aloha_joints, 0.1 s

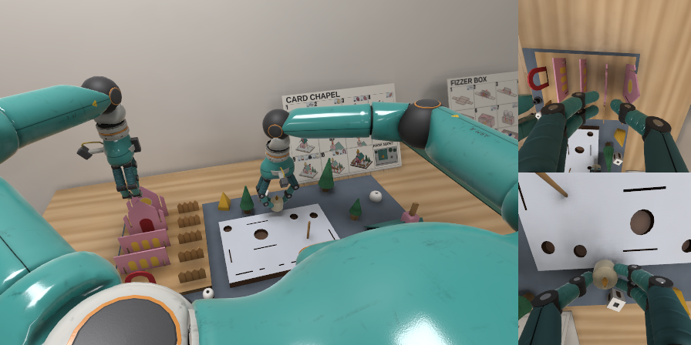R joints 93 30 -79 74 88 -82 -26, 521 -24 898, 2 -1 -100, 1 100 -1, 27, tips 0 -23 145, 12 20 146, -12 21 146. L joints 101 69 -90 79 -74 83 28, 539 334 1000, 0 0 -100, 100 0 0, 15, tips 0 17 145, 12 -16 146, -12 -16 146. Torso joints 478. Base. Camera -69 156 1429, 80 -18 -58, -24 -97 -3
[1.755, 1.211, -1.578, 1.373, -1.295, 1.448, 0.490, 0.12, 0.000, 0.017, 0.145, 0.012, -0.016, 0.146, -0.012, -0.016, 0.146, 1.628, 0.525, -1.386, 1.292, 1.544, -1.433, -0.461, 0.21, 0.000, -0.023, 0.145, 0.012, 0.020, 0.146, -0.012, 0.021, 0.146, 0.478, 0.000, 0.000, 0.000]

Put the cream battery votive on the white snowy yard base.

[1.755, 1.211, -1.578, 1.374, -1.296, 1.448, 0.491, 0.13, 0.000, 0.017, 0.145, 0.012, -0.016, 0.146, -0.012, -0.016, 0.146, 1.640, 0.488, -1.386, 1.388, 1.536, -1.441, -0.327, 0.09, 0.000, -0.009, 0.140, 0.012, 0.009, 0.143, -0.012, 0.009, 0.143, 0.478, 0.000, 0.000, 0.000]
